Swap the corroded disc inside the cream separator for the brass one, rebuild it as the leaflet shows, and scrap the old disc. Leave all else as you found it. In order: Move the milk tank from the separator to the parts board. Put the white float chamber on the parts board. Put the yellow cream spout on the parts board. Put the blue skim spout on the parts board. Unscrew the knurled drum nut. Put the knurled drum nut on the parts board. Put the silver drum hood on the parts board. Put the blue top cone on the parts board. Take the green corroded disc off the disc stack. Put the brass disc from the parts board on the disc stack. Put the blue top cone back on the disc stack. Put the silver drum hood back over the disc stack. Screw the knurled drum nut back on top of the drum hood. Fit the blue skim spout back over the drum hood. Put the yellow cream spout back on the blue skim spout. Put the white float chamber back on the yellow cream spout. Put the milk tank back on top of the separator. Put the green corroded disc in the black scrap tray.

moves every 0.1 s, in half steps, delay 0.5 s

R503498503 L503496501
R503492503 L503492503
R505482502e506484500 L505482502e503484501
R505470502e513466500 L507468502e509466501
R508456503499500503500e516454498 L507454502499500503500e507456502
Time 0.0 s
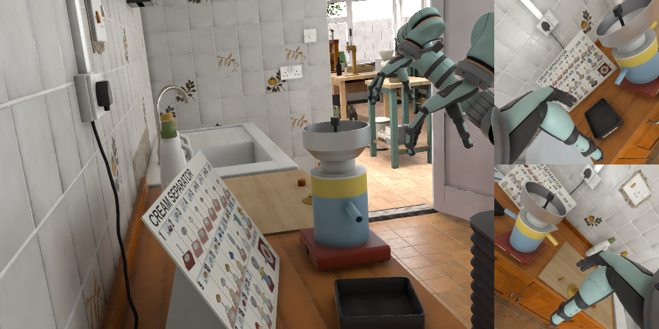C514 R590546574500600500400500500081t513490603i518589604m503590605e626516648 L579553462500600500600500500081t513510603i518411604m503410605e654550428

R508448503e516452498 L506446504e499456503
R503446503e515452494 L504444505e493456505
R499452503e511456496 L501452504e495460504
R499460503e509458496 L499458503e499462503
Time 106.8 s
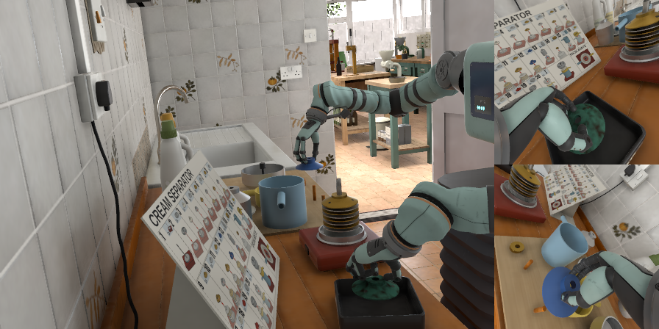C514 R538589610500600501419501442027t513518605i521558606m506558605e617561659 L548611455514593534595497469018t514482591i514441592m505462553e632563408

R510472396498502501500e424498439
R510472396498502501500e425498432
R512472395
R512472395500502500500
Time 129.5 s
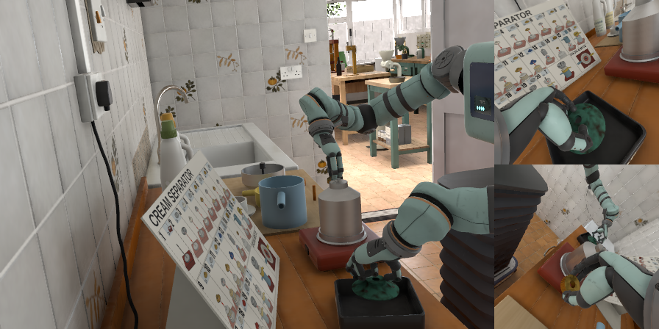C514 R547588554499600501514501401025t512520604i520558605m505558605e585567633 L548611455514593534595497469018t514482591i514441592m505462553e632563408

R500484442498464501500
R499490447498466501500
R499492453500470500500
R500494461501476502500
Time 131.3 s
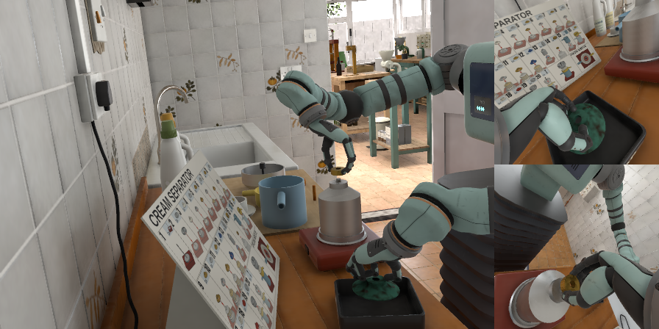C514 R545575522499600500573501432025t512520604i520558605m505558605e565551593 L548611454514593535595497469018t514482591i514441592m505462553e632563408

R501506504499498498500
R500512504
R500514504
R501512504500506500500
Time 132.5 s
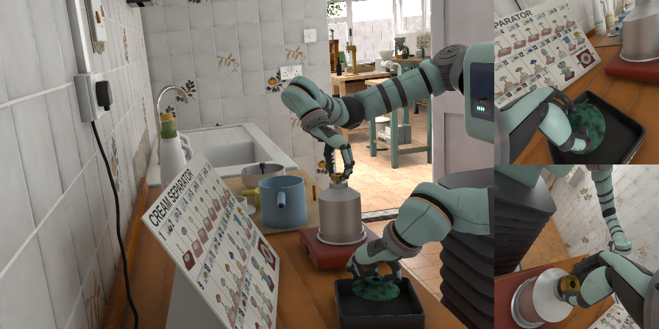C514 R544579523499600500552500415025t512520604i520558605m505558605e567556598 L548611454514593535595497469018t513482591i514441592m505462553e632563408

R501498502500502500500
hold
Rt502513497i499493498m500493498
R503498501t501504499i500498499m500498499
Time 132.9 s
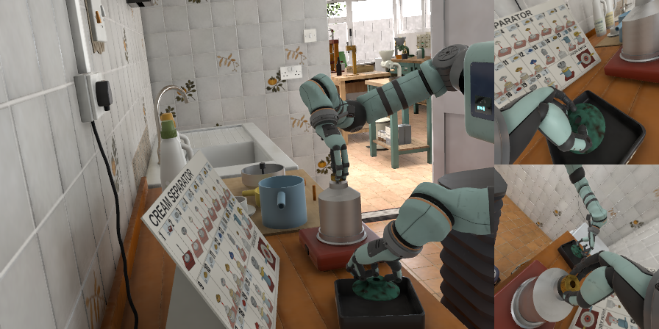C514 R544579523500600500505500400025t511520604i520558605m505558605e570560607 L548611454514593535595497469018t513482591i514441592m505462553e632563408

Rt500499500i500501500m500501500
R503498497500496500500t500499500i500502500
R504498494500494500500t500499500i500502500m500502500
R505498490500492500500t500499500i500503500m500503500 Lt502490495
R505498485500490500500t500497500i500506500m500506500
R504498483500488500500t501492500i500511501m500511500
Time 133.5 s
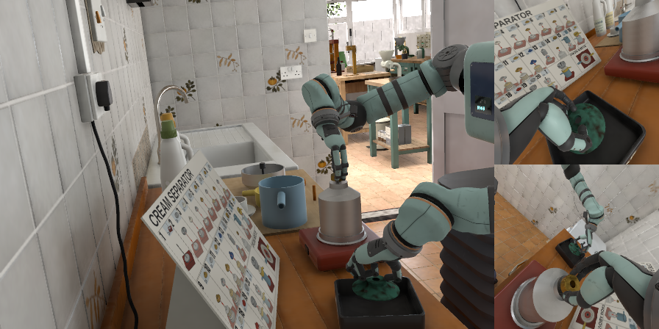C514 R544579523500600500503500400026t512520604i520558605m505558605e570560608 L548611454514593535595497469018t513482591i514441592m505462553e632563408

R506498483500488500500t501492499i500511500m500511500
R514500486t501494499
R522500490m500504500
R523498487498498501500t501502500
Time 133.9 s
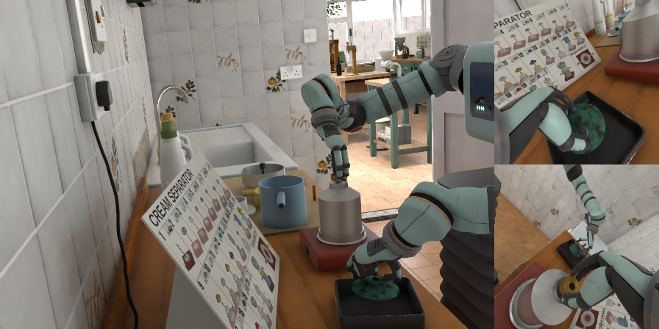C514 R545579521500600500507500400034t512514604i520560605m505560605e569560606 L548611455514593534595497469018t513482591i514441592m505462553e632563408

R518498480t501504501
R510498475t500506501e499508475
R500498472t498508501
R487500477500500500500t496510500
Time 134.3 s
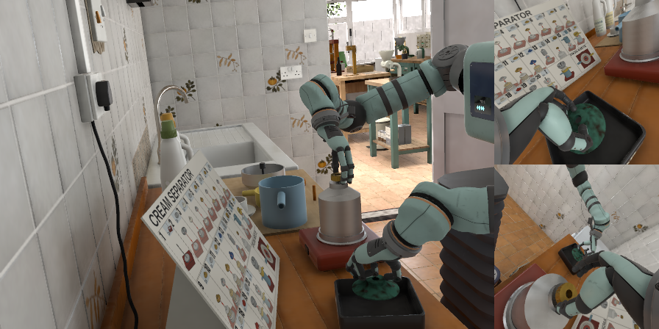C514 R546579518500600500514500401058t512501604i520571605m505572605e569559603 L548611455514593534595497469018t514482591i514441592m505462553e632563408

R477500485t493510500
R473500497t490508500
R471500509t488503500
R475500520t488497500
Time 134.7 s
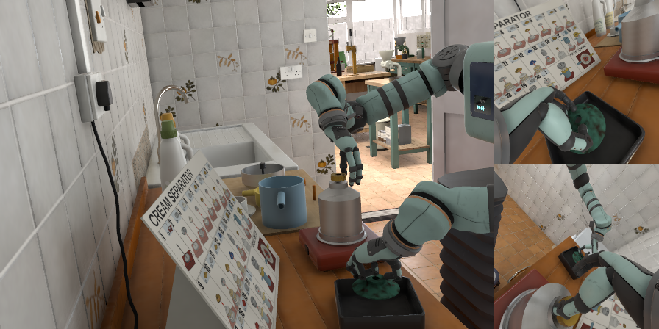C514 R549579515500600500515500401062t517498604i520573605m505573605e569560600 L548611455514593534595497469018t514482591i514441592m505462553e632563408

R483500528t490493500
R497500531t494490500
R509498529t498490500
R517498523t502491500
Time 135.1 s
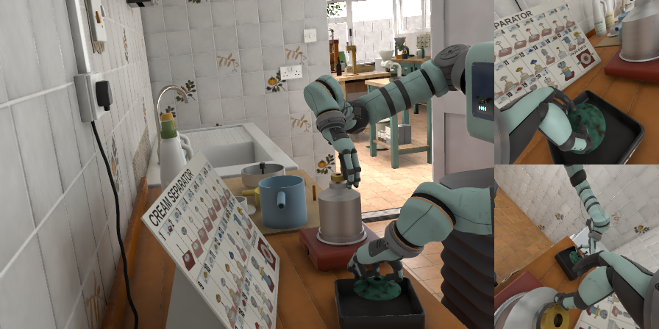C514 R546579510500600500514500401048t519512604i520573605m505573605e568559596 L548611454514593535595497469018t514482591i514441592m505462553e632563408

R523498517t505492500
R526498507t508495500
R527496498t510498501
R524496489t510502501
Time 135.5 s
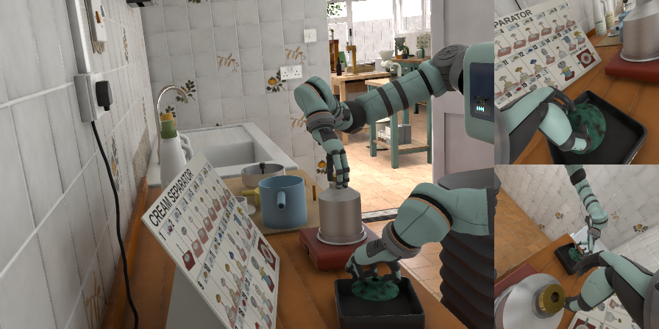C514 R542579514500600500515500401049t506512604i520573605m505573605e568559598 L547611454514593535595497469018t514482591i514441592m505462553e632563408

R518496480t508505501
R509498473t505507501
R498498473t501509500
R488498479t498510500
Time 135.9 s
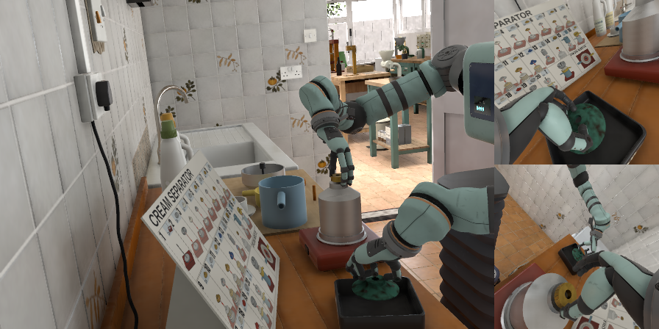C514 R545580518500600500515500401059t504502603i520573605m505573605e569560603 L547611455514593535595497469018t514482591i514441592m505462553e632563408

R480498486t495509500
R473498495t493507500
R471500507t489503500
R475500518t489497500
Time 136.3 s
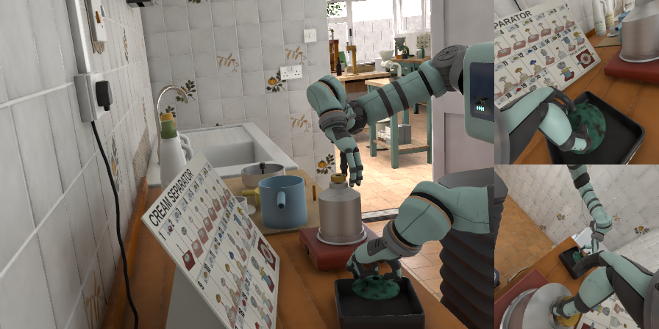C514 R549580515500600500515500401062t517498604i520573605m505573605e569560600 L548611455514593534595497469018t514482591i514441592m505462553e632563408

R483500528t489493500
R495500532t491489501
R506500532t496486501
R517498528t500486501e506512517
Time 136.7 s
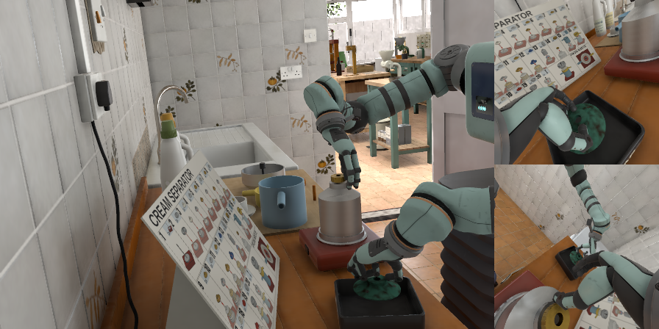C514 R546579511500600500515500401049t522512604i520573605m505573605e568559596 L548611454514593535595497469018t514482591i514441592m505462553e632563408

R522498519t505488500
R517498511t508492500
Rt508497500
Rt507500500
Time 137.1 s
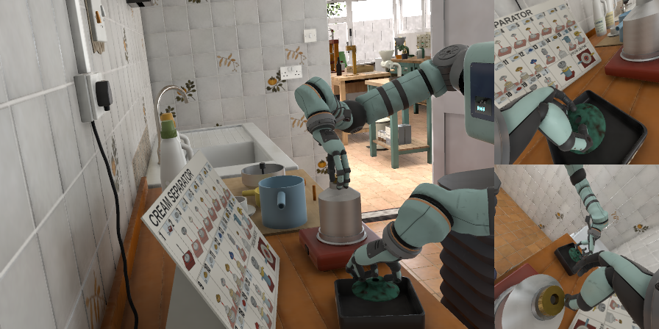C514 R542580514500600500515500401045t507515603i520573605m505573605e568559599 L547611454514593535595497469018t514482591i514441592m505462553e632563408

Rt504504500
Rt501506501
Rt500507501
R509496501t500507501
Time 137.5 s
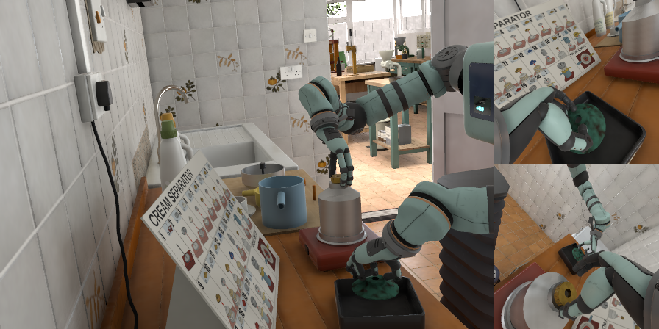C514 R545580518500600500515500401059t506501604i520573605m505573605e569561602 L547611455514593534595497469018t514482591i514441592m505462553e632563408

R518496497t500507500
R522498492t501508500
R521498483t502509500
R515498477t501511500
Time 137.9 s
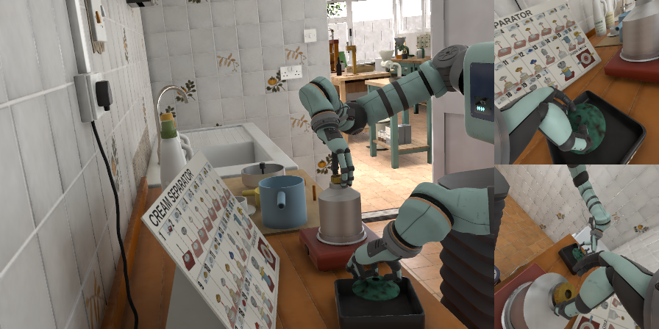C514 R545580518500600500515500401060t513500604i520573605m505573605e569561602 L548611454514593535595497469018t514482591i514441592m505462553e632563408

R505498474t499512500
R495498474t496512500
R485498478t494509500
R479498489t492505500
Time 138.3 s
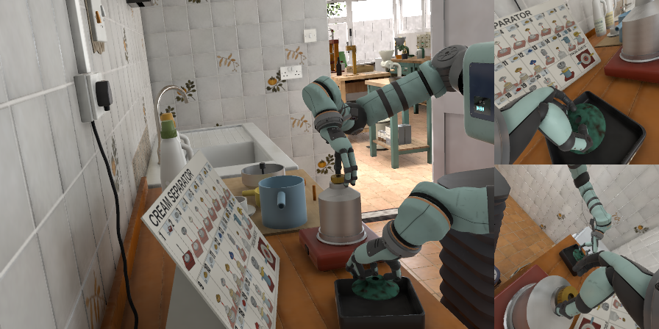C514 R547580518500600500515500401060t512500604i520573605m505573605e569561603 L547611455514593534595497469018t514482591i514441592m505462553e632563408

R476498498t493500500
R478498510t494497500
R483498517t495494500
R488498524t497492500 Lt500490496
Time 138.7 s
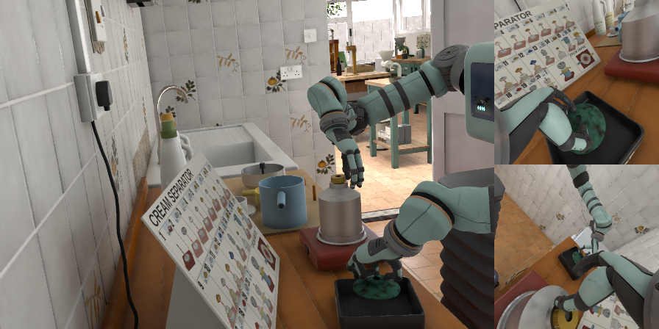C514 R549580513500600500515500401052t518509604i520573605m505573605e568561599 L548611455514593534595497469018t514482591i514441592m505462553e632563408

R495498527t499489500
R506498528t501488500
R514498525t504488500
R515498529500492500500t507491500
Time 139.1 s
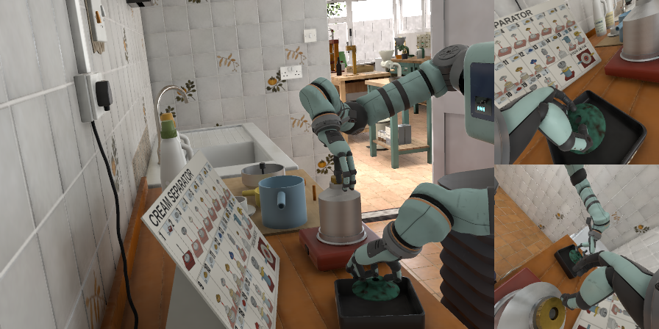C514 R544580511500600500515500401045t512515604i520573605m505573605e568559596 L547611454514593535595497469018t514482591i514441592m505462553e632563408

R509498535500476500500t508494501
R503496531500466500500t504500500i500494500m500495500
R507496519500462500500
R509498507500448500500t500501500i500494500m500495500
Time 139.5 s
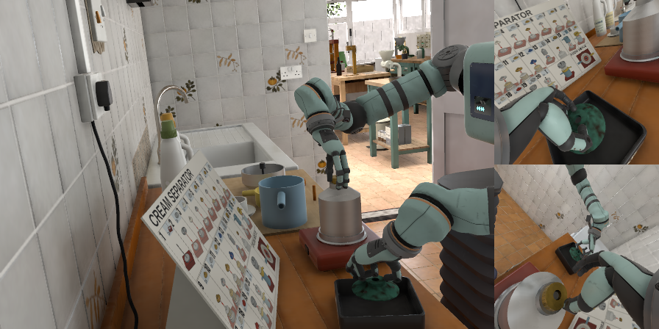C514 R542580515500600500515500401051t505509604i520573605m505573605e568560600 L547611454514593535595497469018t514482591i514441592m505462553e632563408

R507498502502422499500i500495500m500495500e485474444
R503496501500428500500i500495500m500495500
R503496501500464500500i500495500m500495500
Ri500496500m500495500
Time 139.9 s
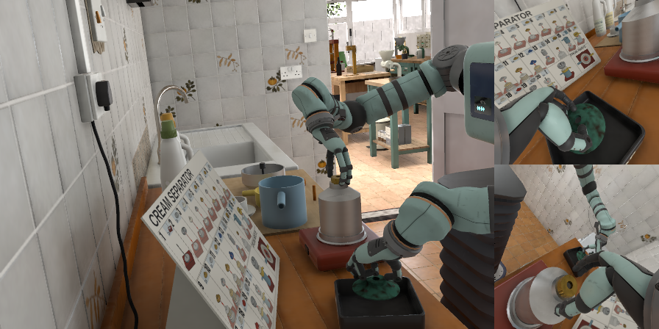C514 R544580522500600500530500405059t513500604i520572605m505572605e568559603 L548611455514593534595497469018t514482591i514441592m505462553e632563408

Ri500496500m500495500
R502496506500500500500i500496500m500495500
Ri500496500m500495500
Ri500496500m500495500
